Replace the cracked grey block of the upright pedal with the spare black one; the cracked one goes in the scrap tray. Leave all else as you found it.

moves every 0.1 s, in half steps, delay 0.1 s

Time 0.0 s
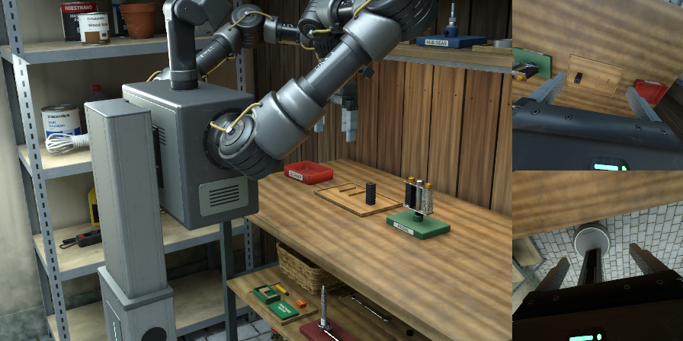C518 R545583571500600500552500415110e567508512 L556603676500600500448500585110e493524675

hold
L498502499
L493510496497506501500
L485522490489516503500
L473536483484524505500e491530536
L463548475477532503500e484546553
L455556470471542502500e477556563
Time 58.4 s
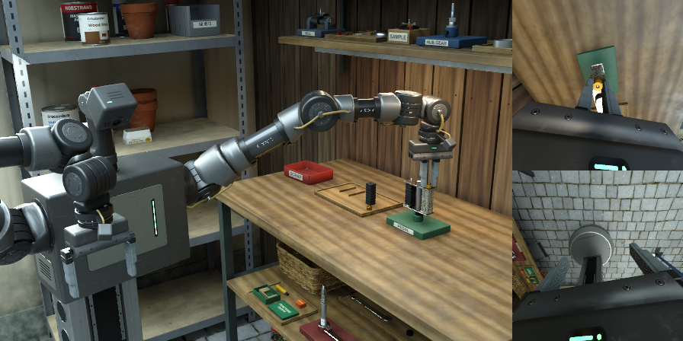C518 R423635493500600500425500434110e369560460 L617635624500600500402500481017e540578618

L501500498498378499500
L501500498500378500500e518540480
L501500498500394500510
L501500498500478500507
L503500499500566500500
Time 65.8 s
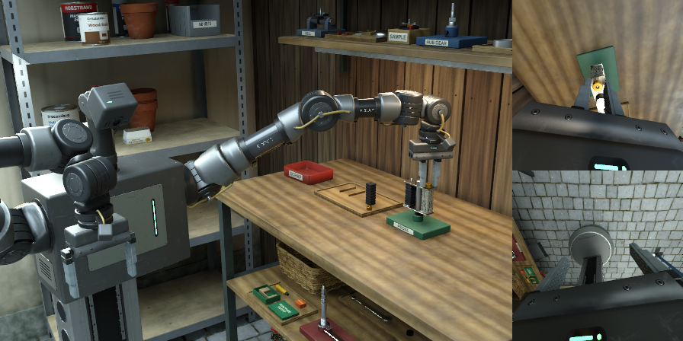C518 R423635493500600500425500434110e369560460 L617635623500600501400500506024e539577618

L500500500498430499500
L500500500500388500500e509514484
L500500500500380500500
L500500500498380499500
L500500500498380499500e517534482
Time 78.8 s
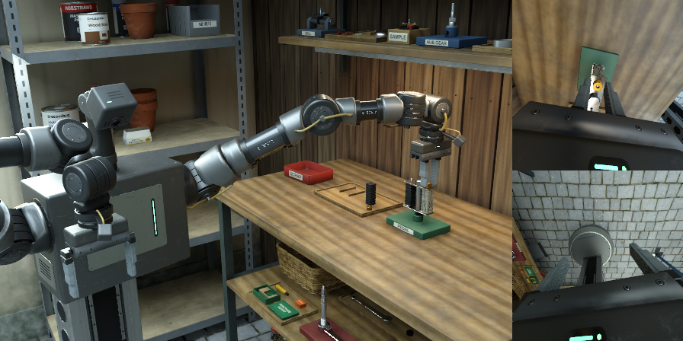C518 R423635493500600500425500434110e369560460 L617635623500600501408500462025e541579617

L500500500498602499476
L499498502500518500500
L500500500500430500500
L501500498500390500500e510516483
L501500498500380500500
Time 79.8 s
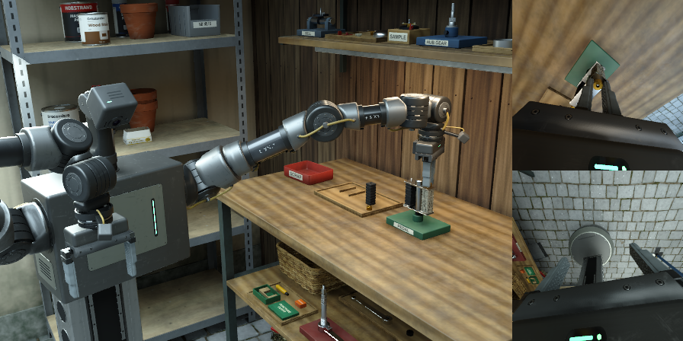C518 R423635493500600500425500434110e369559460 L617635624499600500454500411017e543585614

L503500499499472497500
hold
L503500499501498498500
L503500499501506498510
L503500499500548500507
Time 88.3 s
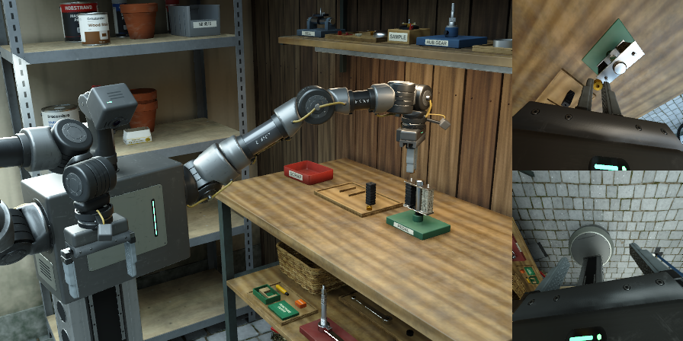C518 R423635493500600500425500434110e369560460 L609630644500600500449500414017e537575625

L477520554500528500500
L475534557500530500500
L474546563500534500500
L473548565501536498500
L473548565501534498500
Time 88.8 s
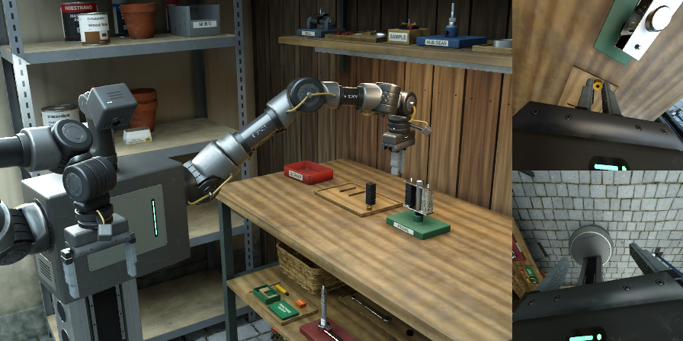C518 R423635493500600500425500434110e369560460 L602638660500600500426500433017e532570637

L476538555502528501500
L480534544502524501500
L490538526500516500500
L495548513500508500500
L499556506
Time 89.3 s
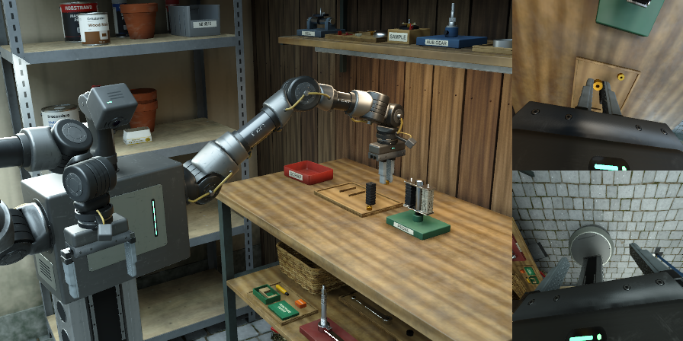C518 R423635493500600500425500434110e369560460 L598650671500600500413500450017e529571647

L499562502e509528521
L498560499
L500550500
L500536500
L498522499
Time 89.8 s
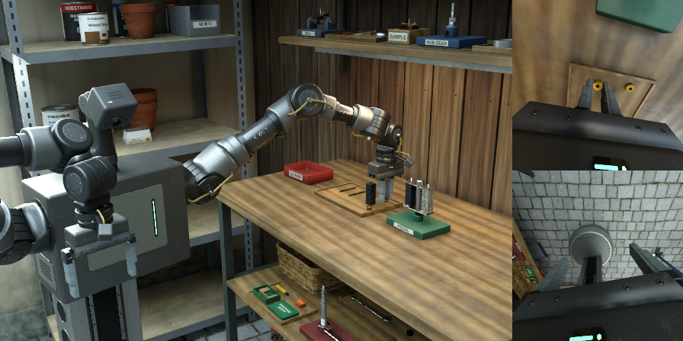C518 R423635493500600500425500434110e369560460 L597665672500600500413500451017e532578651

L500510500
L500504500500500500517
hold
hold
hold
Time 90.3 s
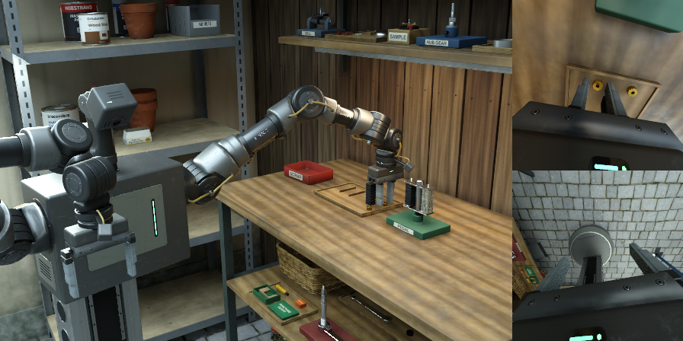C518 R423635493500600500425500434110e369560460 L597667672500600500413500451034e532579652

hold
hold
L500488500
L500474500
L498456499
L498442499
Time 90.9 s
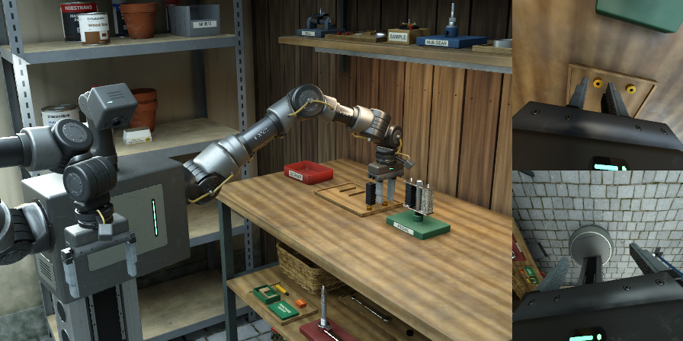C518 R423635493500600500425500434110e369560460 L598664672500600500413500451034e532578651

L498438499
L501440498
L504446489
L509450475500500500506
L519450453
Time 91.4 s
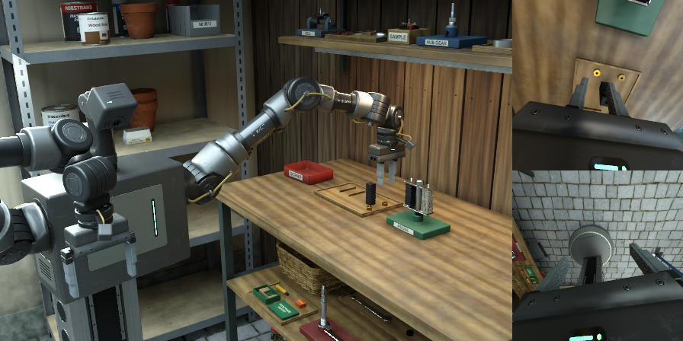C518 R423635493500600500425500434110e369560460 L598648670500600500413500451034e529572647

L525448434500500500510
L529446423
L532446417
L534452414
L533462411
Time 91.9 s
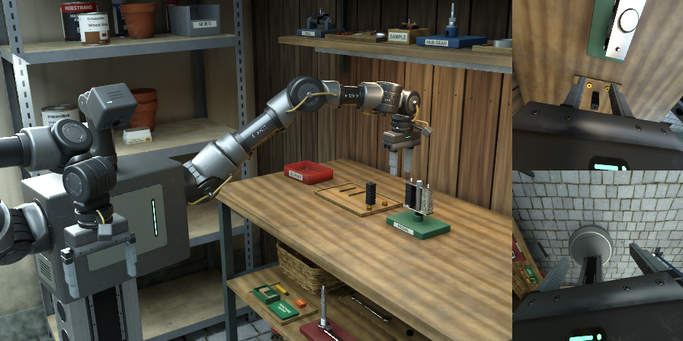C518 R423635493500600500425500434110e369560460 L605634651500600500413500451044e532569634

L531478415
L529490423498500499503
L522496444
L514496467
L505498487500500500500
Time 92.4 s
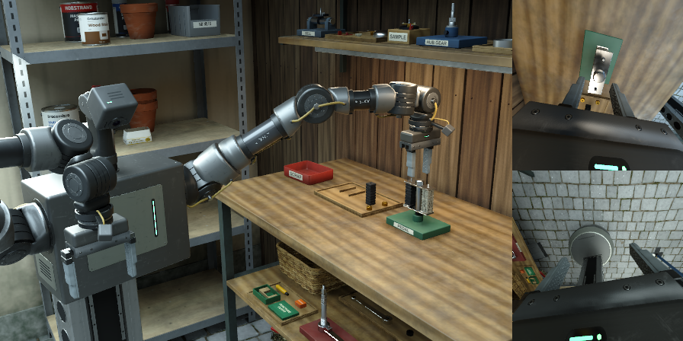C518 R423635493500600500425500434110e369560460 L613629632500600500413500451047e537573621

hold
L500500500
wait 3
L500508500
L500516500
L500528500
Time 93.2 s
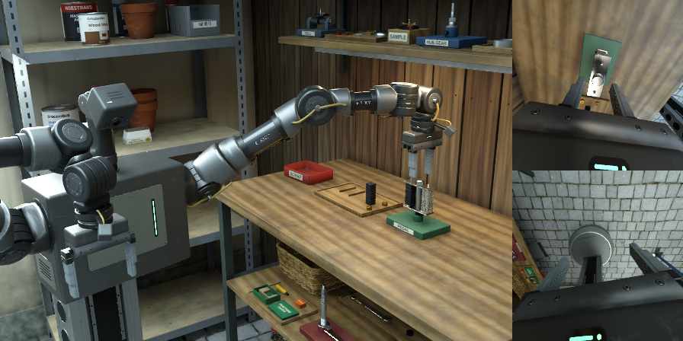C518 R423635493500600500425500434110e369560460 L613630631500600500413500451047e538574620

L500536500
L497532501
L500520500
L500510500
hold
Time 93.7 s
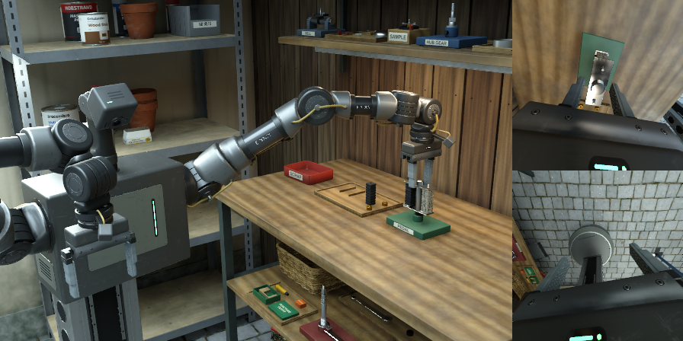C518 R423635493500600500425500434110e369560460 L613637631500600500413500451047e538575621

hold
hold
L500500500500500500460
L500500500500500500460
L500500500500500500460
L500500500500500500469
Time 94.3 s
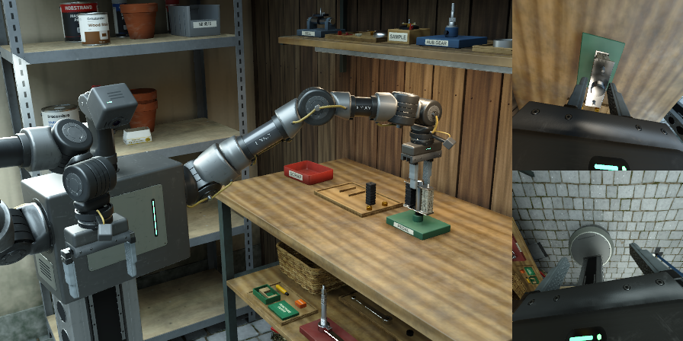C518 R423635493500600500425500434110e369560460 L613638631500600500413500451031e538575621

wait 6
L500502500
hold
hold
L500496500
L500490500
L498484499e501502494
L498476499
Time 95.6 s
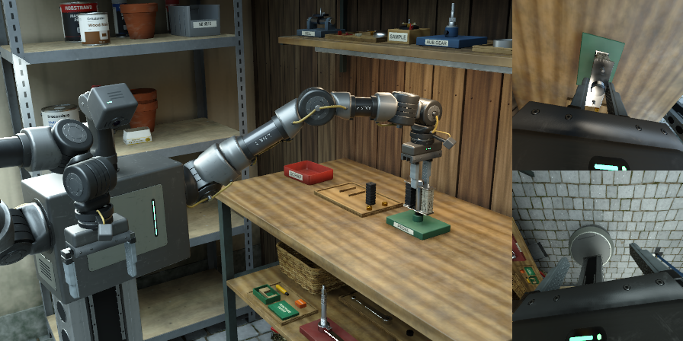C518 R423635493500600500425500434110e369560460 L613638631500600500413500451031e538575621

L498468499
L497466501
L500480500
L503488499
hold
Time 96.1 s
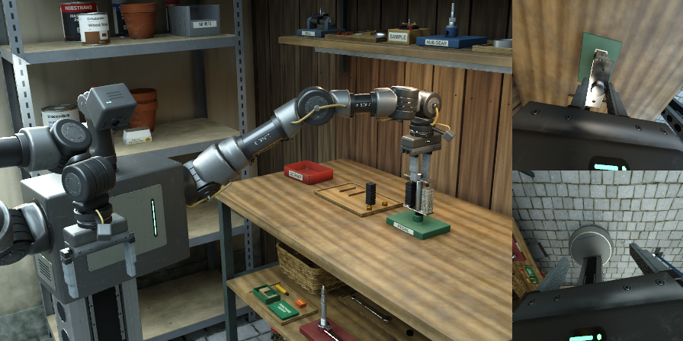C518 R423635493500600500425500434110e369560460 L613632631500600500413500451031e538575620

L500494500
hold
hold
L497496505
L493492512
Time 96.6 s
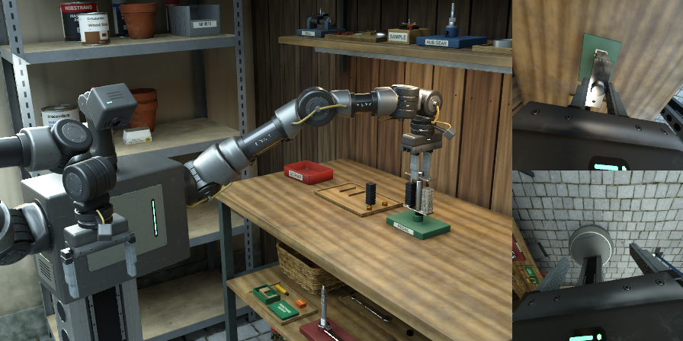C518 R423635493500600500425500434110e369560460 L613631631500600500413500451031e538575620

L483492531
L472496551
L460500572
L452504586
L449512591500498500500
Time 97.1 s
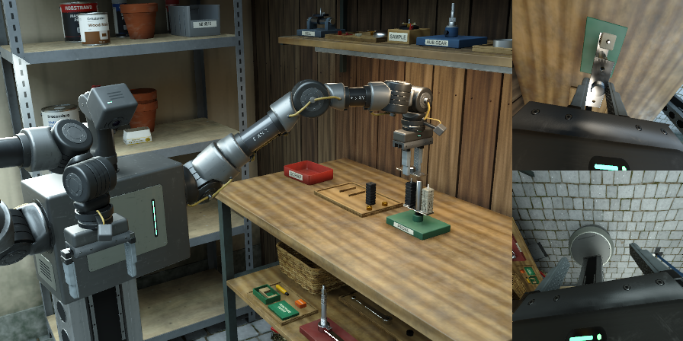C518 R423635493500600500425500434110e369560460 L608631641500600500413500451031e533569627

L450520589
L453530588
L454536587
L453538584
L452538586
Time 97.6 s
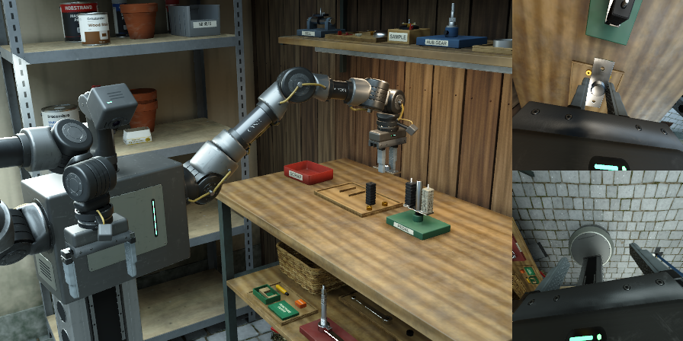C518 R423635493500600500425500434110e369560460 L595637665501600500413500450031e525564643

L453536584
L452538586e480516560
L457544581e482520557
L459554578502498501500
L462560568
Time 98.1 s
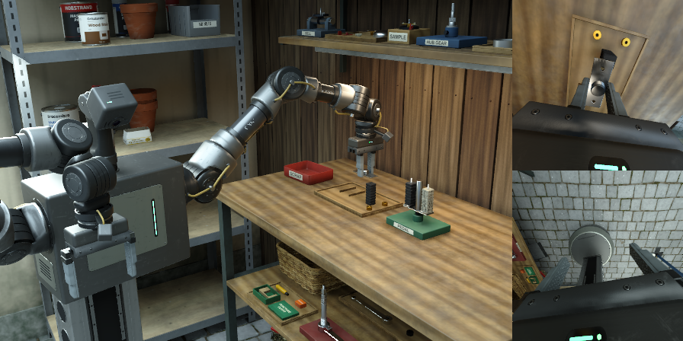C518 R423635493500600500425500434110e369560460 L583648688501600500413500450031e519567659

L469558556
L478548540
L485534526
L492524514
L496518507
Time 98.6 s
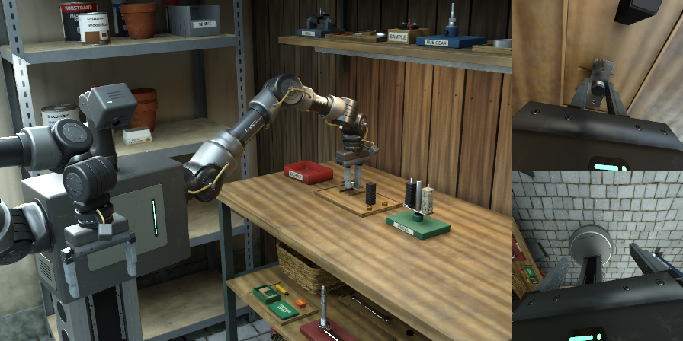C518 R423635493500600500425500434110e369560460 L576663702500600500414500449031e517573669

L496518503
L500516500500500500516
L501508498
hold
L498500499
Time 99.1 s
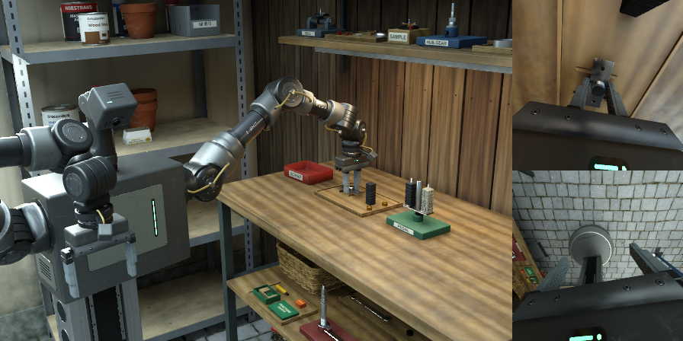C518 R423635493500600500425500434110e369560460 L575667703500600500414500449039e517575670

hold
hold
hold
L500486500
L501472498
L505458491
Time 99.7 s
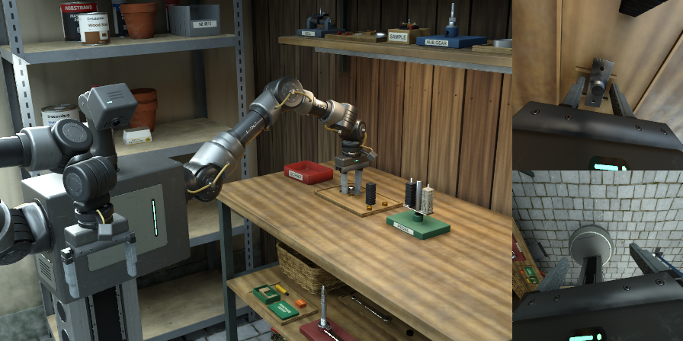C518 R423635493500600500425500434110e369560460 L575666703500600500414500449047e517575670

L508454482
L521454459
L533456436500500500497
L541454422
L545452415
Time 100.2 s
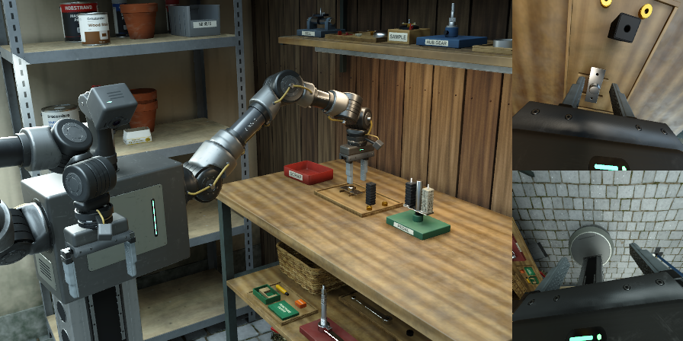C518 R423635493500600500425500434110e369560460 L580655695500600501414500449047e518569663

L546454413
L548458414
L548460414498502499500
L546462413
L547460412
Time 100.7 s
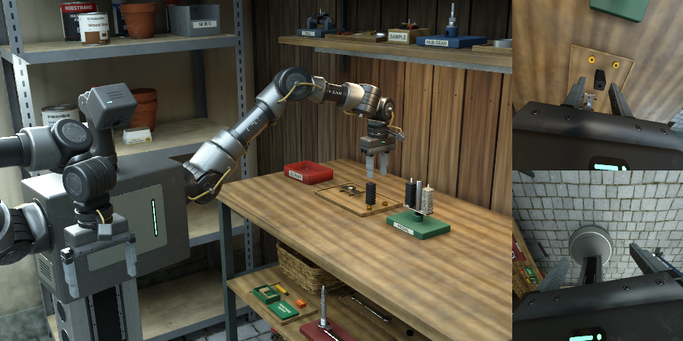C518 R423635493500600500425500434110e369560460 L592643671500600500413500450044e524565648

L547460412
L548462410
L548468410
L551478409
L552486407
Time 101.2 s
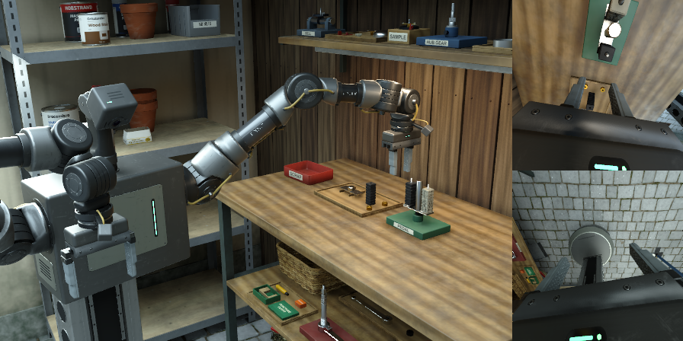C518 R423635493500600500425500434110e369560460 L604633647500600500413500450044e531567631

L549494413e539550442
L541496422e536554447
L529498443e527544464
L518498467500502500500e515528481
L508498486e508514493
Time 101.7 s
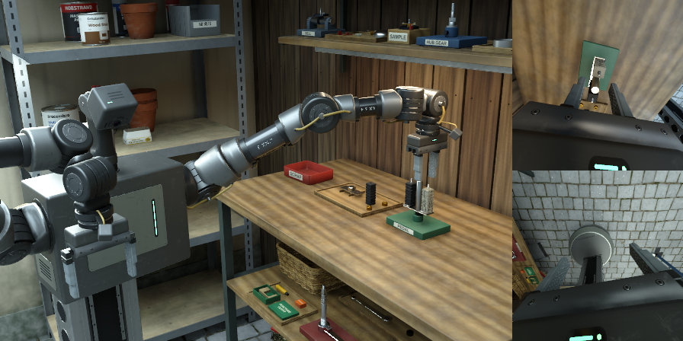C518 R423635493500600500425500434110e368560460 L616631625500600500413500450044e540579616

Le503504499
hold
hold
L500508500
L500520500
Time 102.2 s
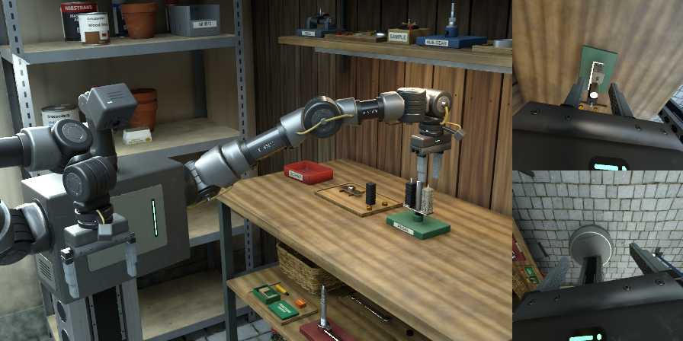C518 R423635493500600500425500434110e369560460 L617630623500600501413500451044e541581615

L500534500
L500546500
L500552500
L500552500
L500550500
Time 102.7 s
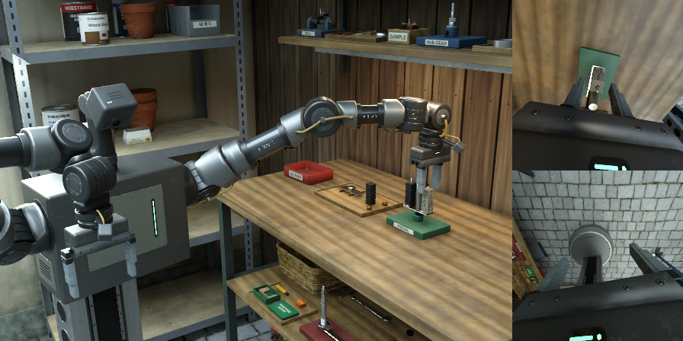C518 R423635493500600500425500434110e369560460 L617640623500600500413500451044e542581616

L499548502
L499536502
L500524500
L500512500
hold
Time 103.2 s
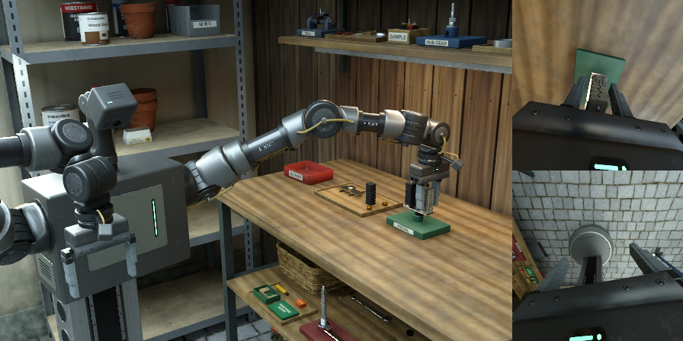C518 R423635493500600500425500434110e369560460 L617652624500600501413500451044e542583618

L498500499
L498500499498500499460
L500500500498500499460
L500500500500498500460
L500500500500500500472
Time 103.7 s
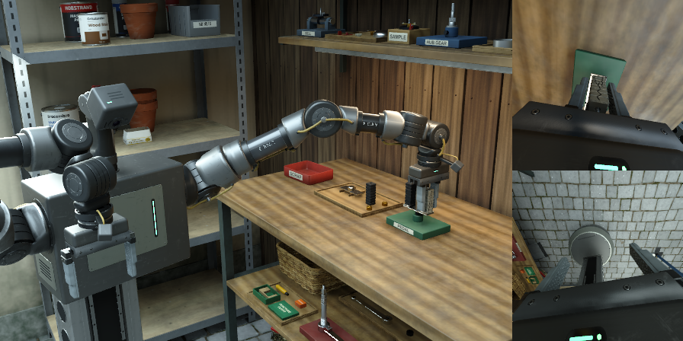C518 R423635493500600500425500434110e369560460 L617652623500600500413500451028e542583619

L500500500500500500500
hold
hold
hold
L500486500
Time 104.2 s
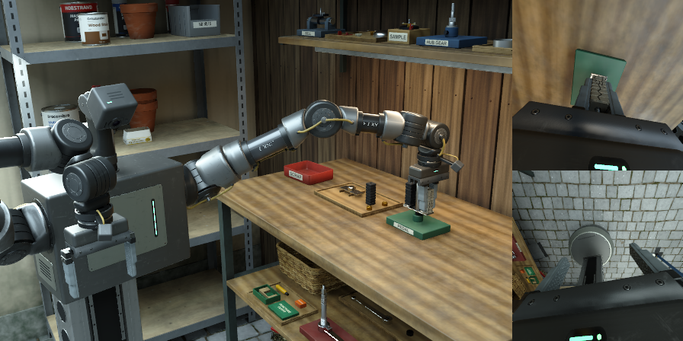C518 R423635493500600500425500434110e369560460 L617652623500600500413500450023e542583619

L500470500
L498452499
L498440499
L500436500e500498484
L500436500
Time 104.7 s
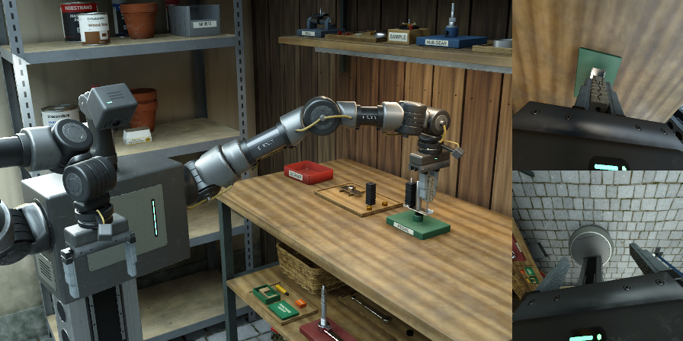C518 R423635493500600500425500434110e369560460 L617641623501600500413500450023e541581617

L499442502
L494446506
L484464525
L471484548
L458496571
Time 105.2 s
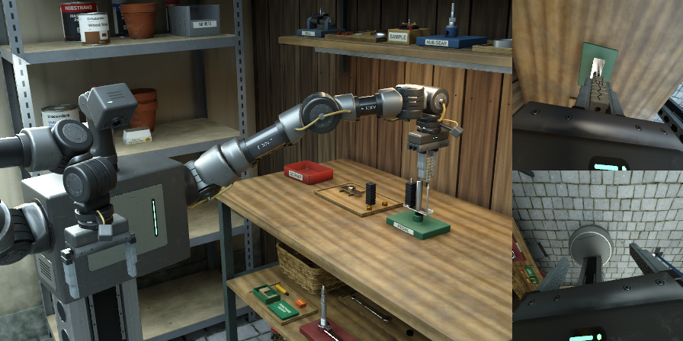C518 R423635492500600500425500434110e369560460 L615629627501600500413500450023e540578616

L450502586
L446508593
L446516593
L447526592
L448534590
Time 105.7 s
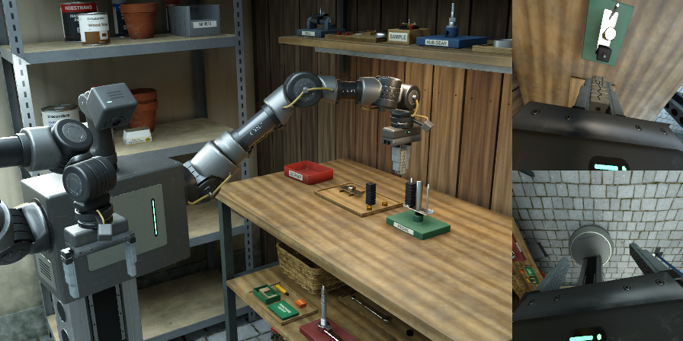C518 R423635493500600500425500434110e369560460 L602631651501600499413500450023e530565632

L449538588
L449538588
L447538587
L448538585e473508561
L450542586
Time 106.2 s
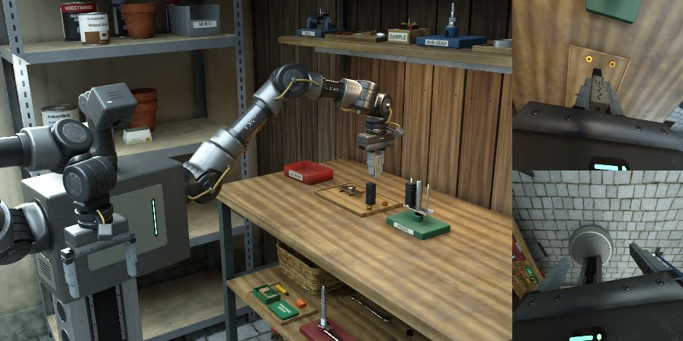C518 R423635493500600500425500434110e369560460 L588642675501600500413500450023e521562649

L450546586
L450546586
L450542586
L449530588
L448518590
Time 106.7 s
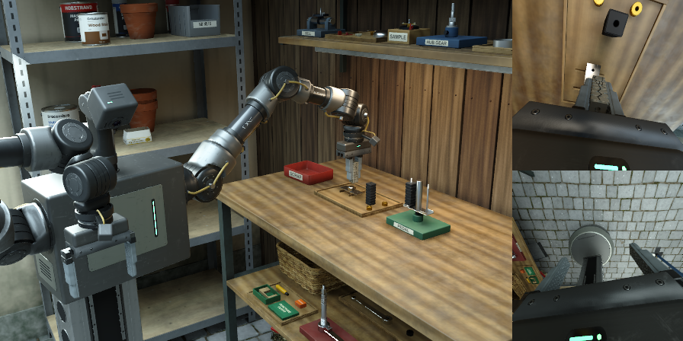C518 R423635493500600500425500434110e368560460 L574654698500600499413500450023e514567665

L447506592
L445500595
L443498594
L446498593
L446500593
